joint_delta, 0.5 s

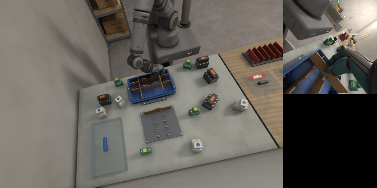R joints 52 22 11 119 26 71 -153, 307 -124 88, 5 5 -100, -9 99 4, 0, tips 13 32 104, 18 45 105, 4 44 106. Torso joints 535. Base. Camera 781 -211 773, -48 -5 -87, 19 97 -17

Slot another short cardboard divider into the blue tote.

R499514500500500485495500t500507498i500497499m499497498
